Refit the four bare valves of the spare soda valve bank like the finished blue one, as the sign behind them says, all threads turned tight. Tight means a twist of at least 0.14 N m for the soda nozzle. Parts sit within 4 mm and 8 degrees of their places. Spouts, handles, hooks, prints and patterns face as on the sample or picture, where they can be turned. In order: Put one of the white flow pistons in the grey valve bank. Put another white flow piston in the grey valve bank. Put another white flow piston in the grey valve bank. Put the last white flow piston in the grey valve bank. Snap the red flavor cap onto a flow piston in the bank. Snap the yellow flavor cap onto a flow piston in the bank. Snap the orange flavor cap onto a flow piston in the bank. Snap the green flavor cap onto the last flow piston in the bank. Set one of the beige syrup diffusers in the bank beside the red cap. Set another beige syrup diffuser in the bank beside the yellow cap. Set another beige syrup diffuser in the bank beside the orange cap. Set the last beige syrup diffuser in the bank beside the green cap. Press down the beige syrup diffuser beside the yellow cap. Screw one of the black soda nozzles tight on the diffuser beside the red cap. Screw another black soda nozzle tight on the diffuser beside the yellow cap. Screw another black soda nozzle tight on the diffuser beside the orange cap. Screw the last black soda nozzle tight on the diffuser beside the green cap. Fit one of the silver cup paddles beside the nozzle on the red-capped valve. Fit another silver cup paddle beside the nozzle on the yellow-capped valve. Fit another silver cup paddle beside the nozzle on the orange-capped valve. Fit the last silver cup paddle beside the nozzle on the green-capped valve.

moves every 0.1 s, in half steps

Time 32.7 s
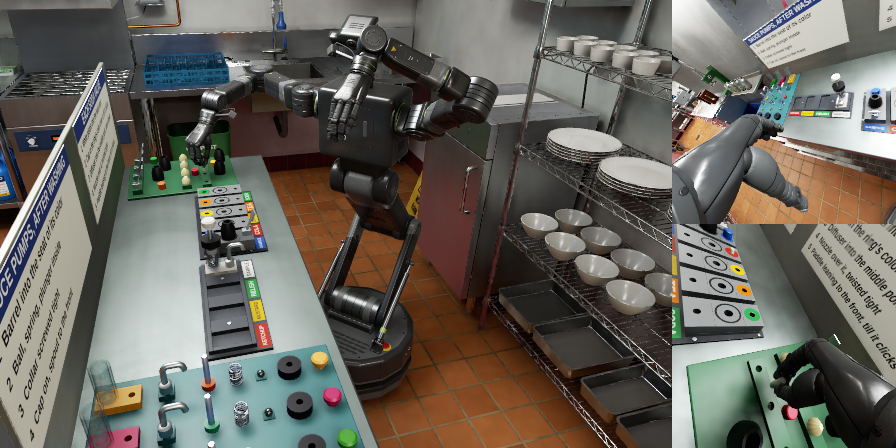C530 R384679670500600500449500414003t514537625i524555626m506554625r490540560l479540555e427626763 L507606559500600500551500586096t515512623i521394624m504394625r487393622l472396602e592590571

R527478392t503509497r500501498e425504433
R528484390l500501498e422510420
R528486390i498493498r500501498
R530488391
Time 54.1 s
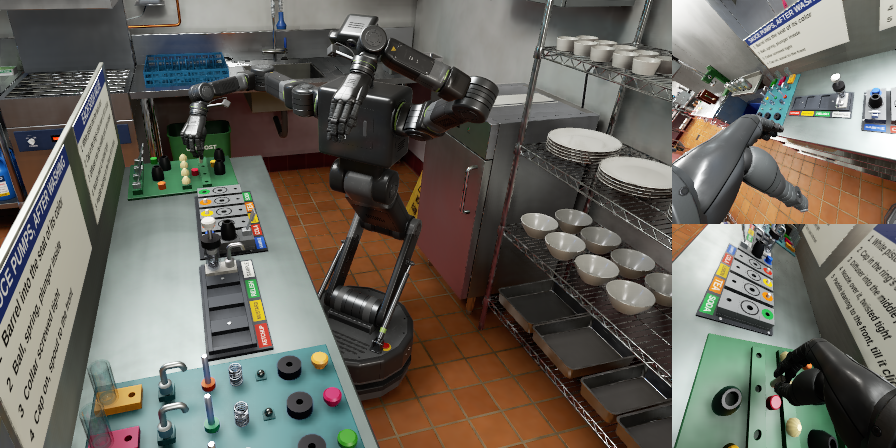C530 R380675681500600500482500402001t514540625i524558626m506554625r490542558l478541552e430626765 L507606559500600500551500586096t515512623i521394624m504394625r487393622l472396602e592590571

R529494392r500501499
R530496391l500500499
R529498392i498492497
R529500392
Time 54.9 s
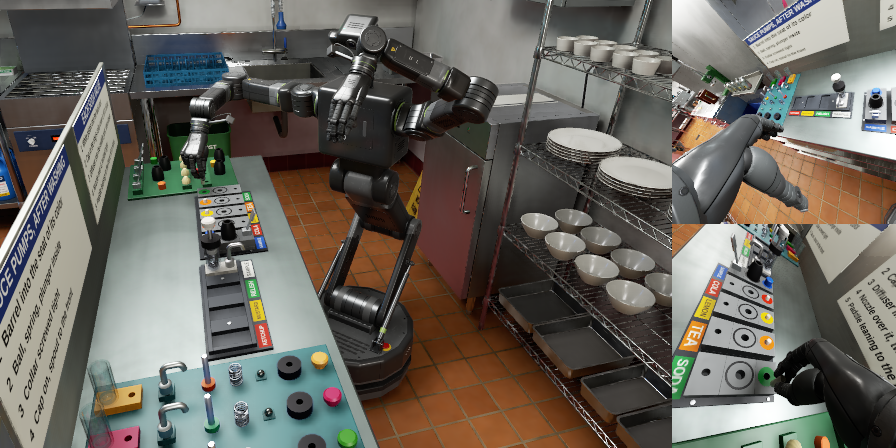C530 R391677636501600500482500402001t514540625i524558626m506554625r490543556l478541551e406628739 L507607558500600500551500586096t515512623i521394624m504394625r487393622l472396602e592590571

R511522466
R506516487
hold
R502498501
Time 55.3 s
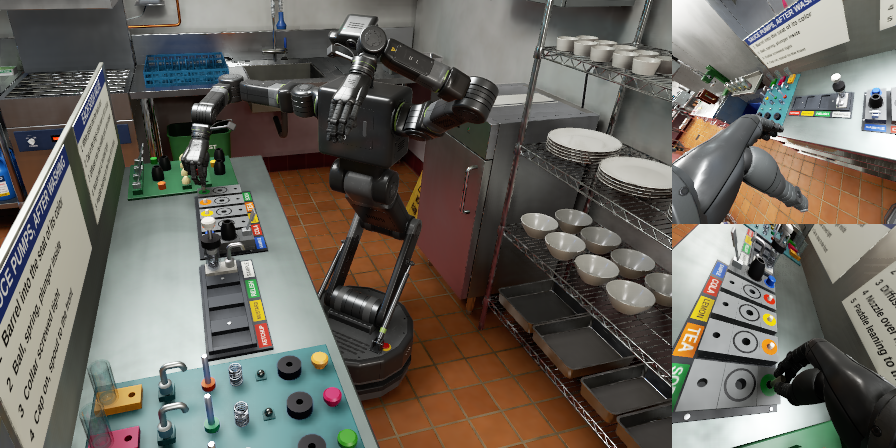C530 R392680634500600500482500402001t514540625i524558626m506554625r490543556l478541551e403629735 L507607558500600500551500586096t515512623i521394624m504394625r487393622l472396602e592590571

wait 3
R502498501
R504498502
hold
hold
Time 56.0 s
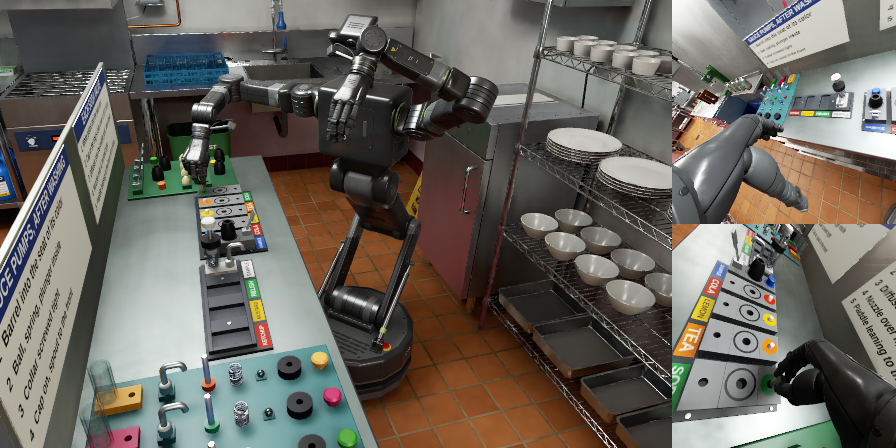C530 R392680634500600500482500402001t514540625i524558626m506554625r490543556l478541551e404629735 L507607558500600500551500586096t515512623i521394624m504394625r487393622l472396602e592590571

hold
R502504501498500499500
R502510501496500498500
R502512501
R503514499498500499500
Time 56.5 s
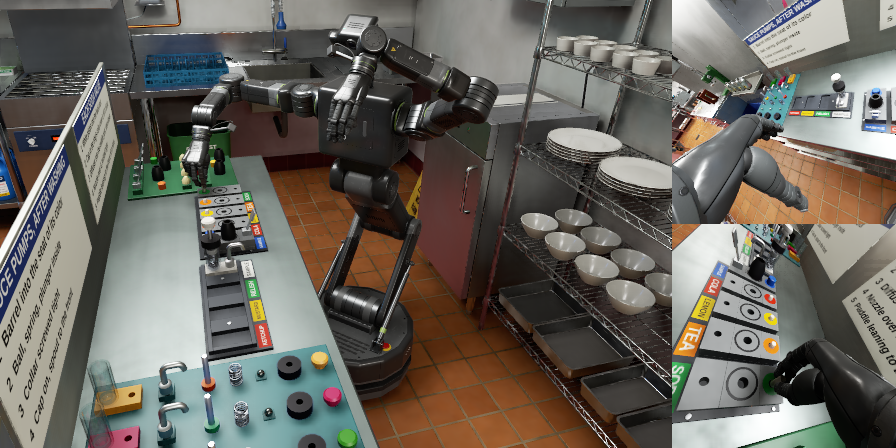C530 R392682634501600498482499402001t514540625i524558626m506554625r490543556l478541551e404629736 L507607558500600500551500586096t515512623i521394624m504394625r487393622l472396602e592590571

R503520499
R501526498
R500518500
hold
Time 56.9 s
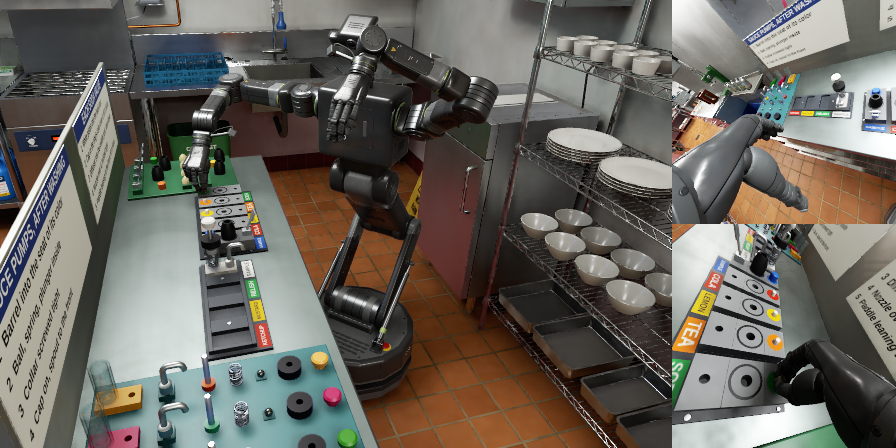C530 R392686634501600498482498402001t515540625i524558626m506554625r490543556l478541551e404629736 L507607558500600500551500586096t515512623i521394624m504394625r487393622l472396602e592590571

R502502501
hold
Rt503508498i498493498m500499500
Rt501503499i499498499
Rt500499500i500501500m500501500
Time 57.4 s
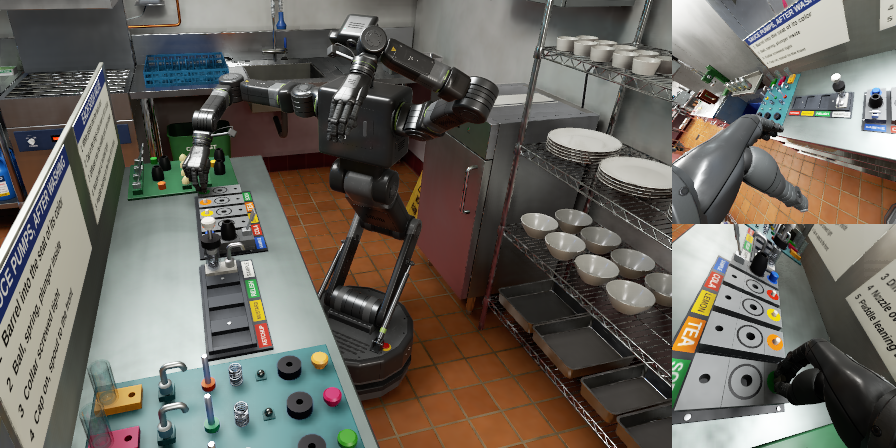C530 R392686634501600498482498402001t515540625i524559626m506554625r490543556l478541551e404629736 L507607558500600500551500586096t515512623i521394624m504394625r487393622l472396602e592590571

Rt500498500i500501500
Rt500497500i500501500m500502500
Rt500497500i500502500m500503500
Rt500492500i500505499m500507500r500499501l500499501
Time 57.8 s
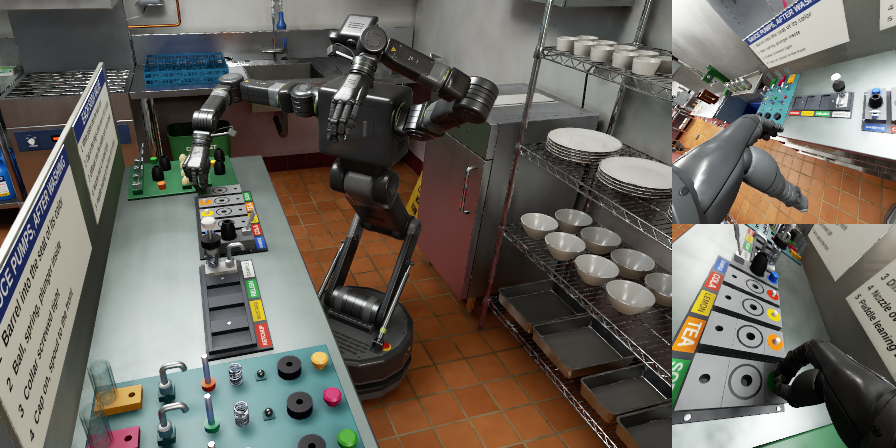C530 R392686634501600498482498402004t514538624i524560626m506555625r490543556l478541551e404629736 L507607558500600500551500586096t515512623i521394624m504394625r487393622l472396602e592590571

Rt500490500i499507499m500510500r500499504l501499504
Rt501490500l500499503
Rt501491500i499500500m500502501r500499507l501499506
R502498501i500497500r500499505
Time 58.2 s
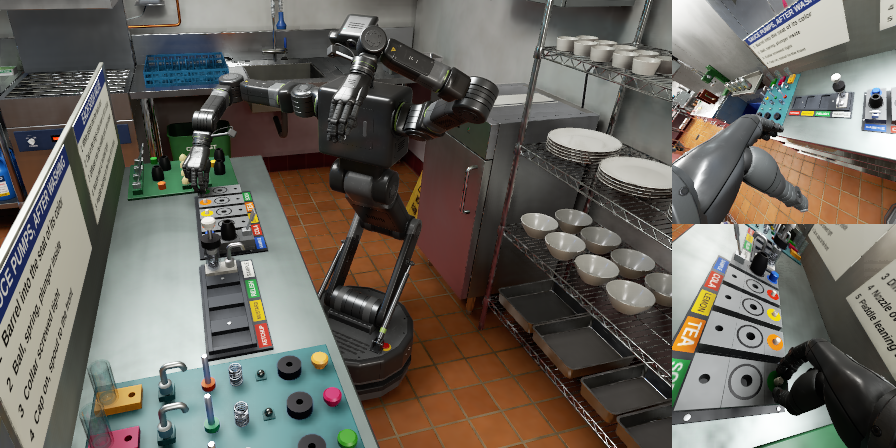C530 R392686634501600498482498402020t515530624i523566625m506565625r490541561l478540556e404629736 L507607558500600500551500586096t515512623i521394624m504394625r487393622l472396602e592590571

R501484503i500496500m500498500r500499504l501499504
R499468508500496500500t500493500i500504500m500505500
R489464530500488500500t500494500i500508500m500509500r500500501
R479472556500480500500t500496500r500500501
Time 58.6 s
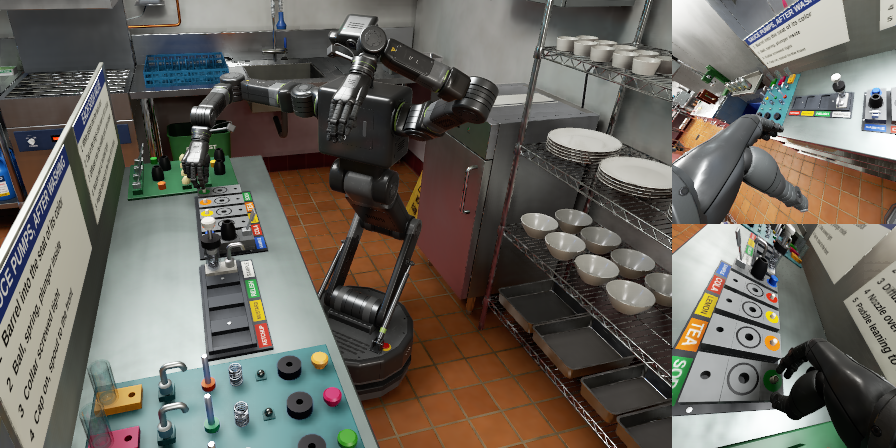C530 R391682637501600498486498401031t515522624i523568625m506568625r490540565l479539559e405628738 L507607558500600500551500586096t515512623i521394624m504394625r487393622l472396602e592590571

R469482583500476500500t500499501i500504500e534492555
R463488595500474500500
R459494600500474500500
R459498600502474501500
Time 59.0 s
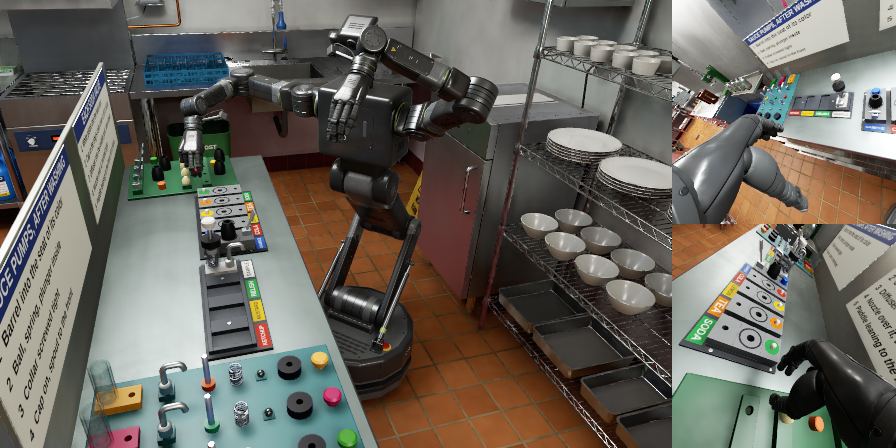C530 R384679656501600498504498400036t515521625i523572625m506572625r490540566l479539560e413626750 L507606559500600500551500586096t515512623i521394624m504394625r487393622l472396602e592590571

R461502601502474501500
R461506599502474501500
R463512591502474501500
R467518577501474503500
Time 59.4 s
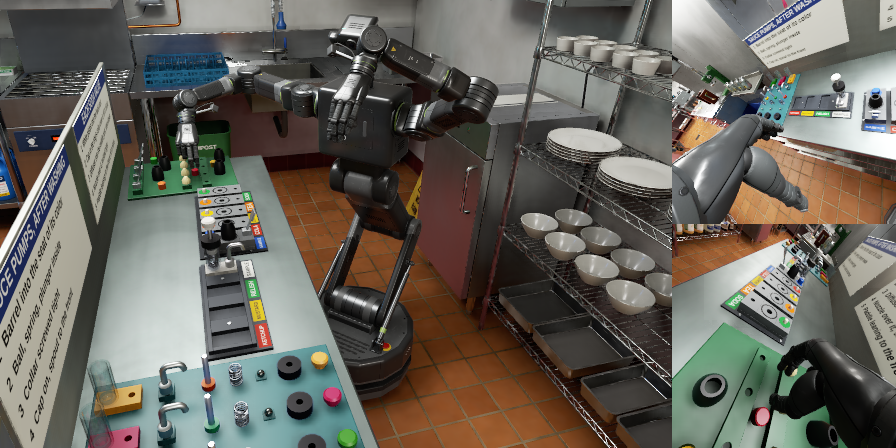C530 R376681674501600499520499402036t515521625i523572625m506572625r490540566l479539560e418626755 L507606558500600500551500586096t515512623i521394624m504394625r487393622l472396602e592590571

R478526554501478503500
R489528530502484501500
R497518512
R499506502
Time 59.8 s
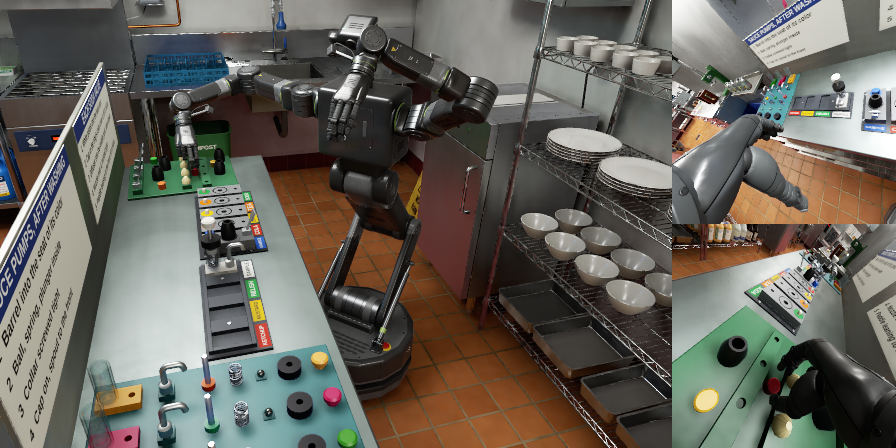C530 R372686685500600500533500406036t515521625i523572625m506572625r490540566l479539560e418626755 L507606559500600500551500586096t515512623i521394624m504394625r487393622l472396602e592590571

hold
hold
R502512496
R502526496
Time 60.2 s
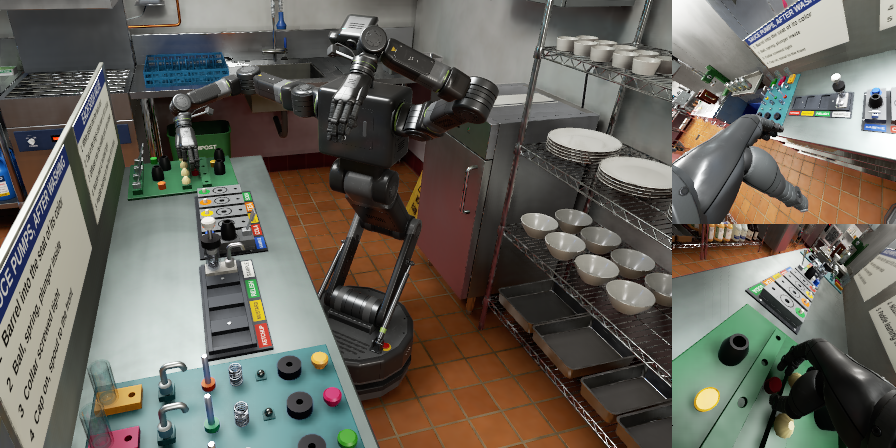C530 R372688685500600500533500406036t515521625i523572625m506572625r490540566l479539560e418626755 L507606558500600500551500586096t515512623i521394624m504394625r487393622l472396602e592590571

R501530498
R501524498
R501512498
hold
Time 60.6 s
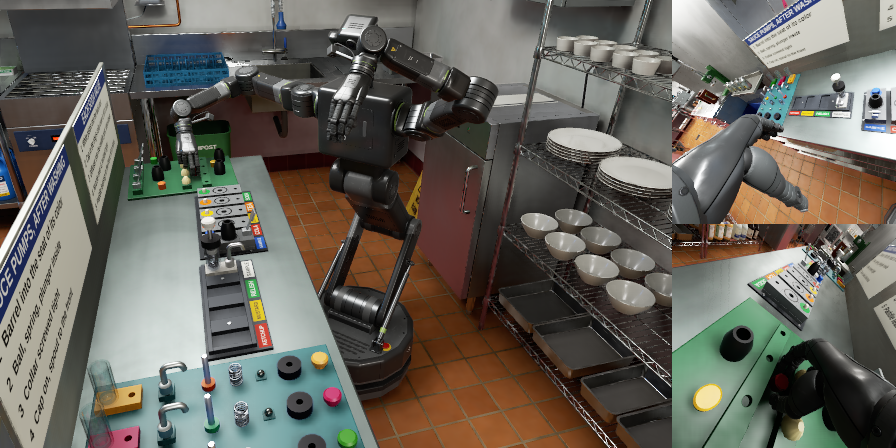C530 R372693685500600500533500406036t515521625i523572625m506572625r490540566l479539560e417626754 L507606558500600500551500586096t515512623i521394624m504394625r487393622l472396602e592590571

hold
Rt500505500i500498500m500497500
Rt500511500i500492500m500492500
Rt500512500i500488500m500488500
Rt500506500i500490500m500495500
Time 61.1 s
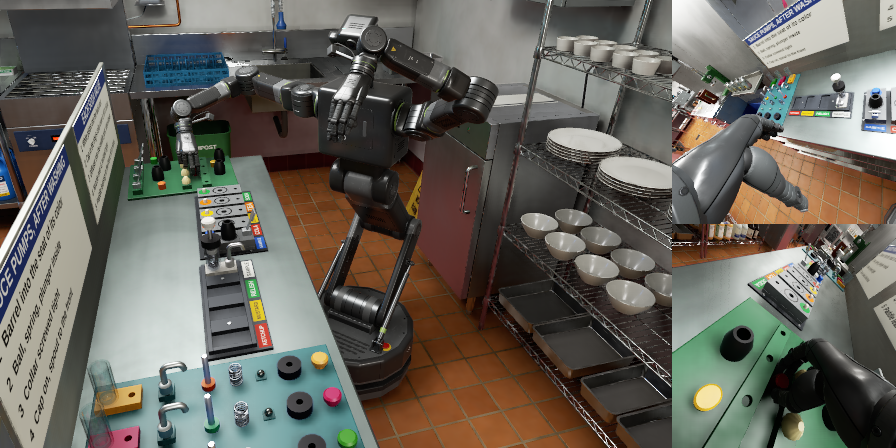C530 R372693685500600500533500406021t515529625i524565626m506565626r490540566l479539560e417626754 L507606558500600500551500586096t515512623i521394624m504394625r487393622l472396602e592590571

Rt500502499i500499499
Rt501510497i499498499m500498499r500500499l500500499
Rt502516495i499496498m500495497r500500497l500500497
Rt501516495i499493498m500493497l501500497
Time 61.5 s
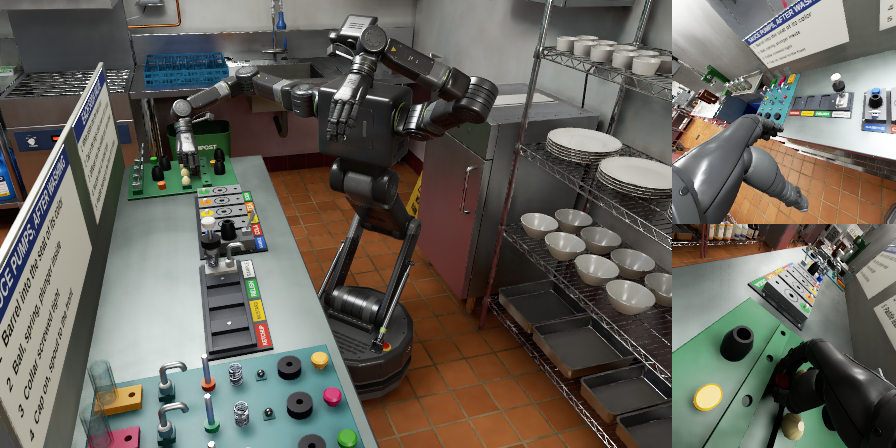C530 R372693685500600500533500406018t515531624i524565626m506564625r490540564l479539558e417626754 L507606558500600500551500586096t515512623i521394624m504394625r487393622l472396602e592590571

R501496498t501516495i499491497m500492497r500500497
R502482496r500500497l501501497
R503468493
R512458475500498500500r500500497l500500498
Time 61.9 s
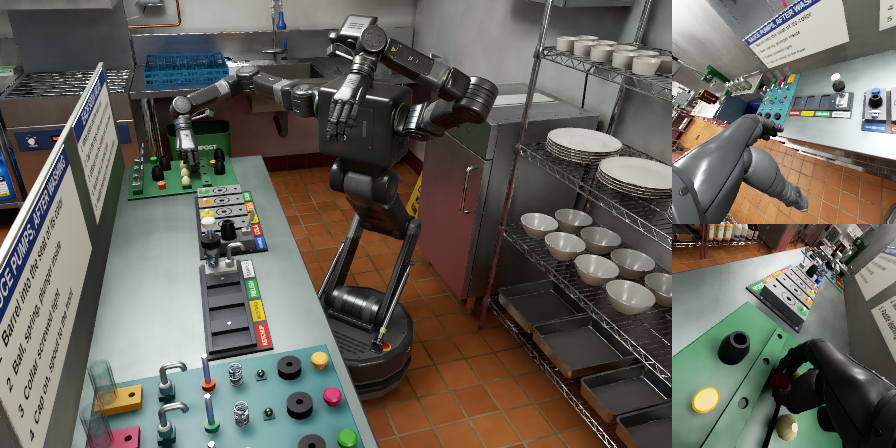C530 R372690684500600500533500406018t515531624i524564625m506564625r491540561l479540555e417626754 L507606558500600500551500586096t515512623i521394624m504394625r487393622l472396602e592590571

R517454453t502517495r500500497l500500498
R525456426m500492497
R532462407i498491498r499501498l500501498
R537470396
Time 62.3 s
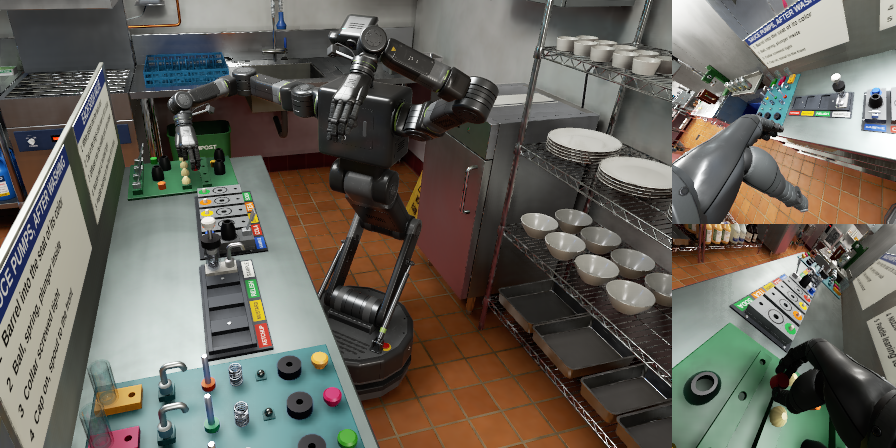C530 R377680668500600500534500406018t515531624i524564625m506564625r490541558l479540552e414626751 L507606558500600500551500586096t515512623i521394624m504394625r487393622l472396602e592590571

R537476394
R538482392r500501499l500501499
R538484392
R539486390
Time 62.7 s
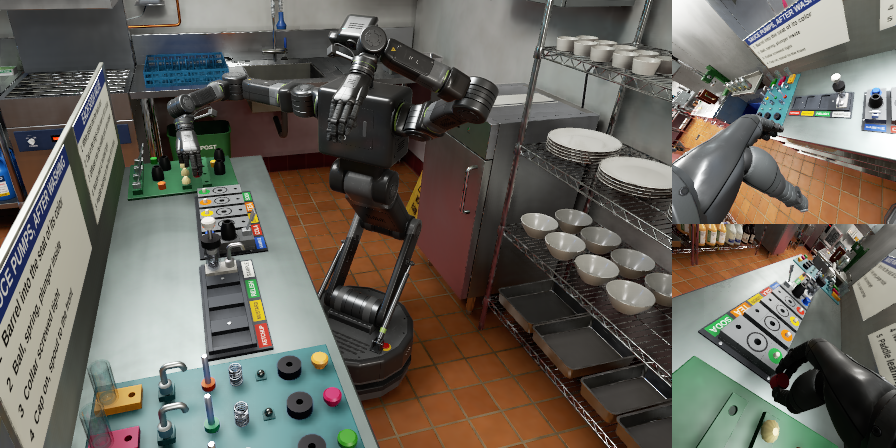C530 R385677645500600500534500406018t515531624i524564626m506564625r490542557l478541551e406628739 L507607558500600500551500586096t515512623i521394624m504394625r487393622l472396602e592590571

R541488391r500502499l500501500
R540492393
R538492392e467506413
R538494392e473500411
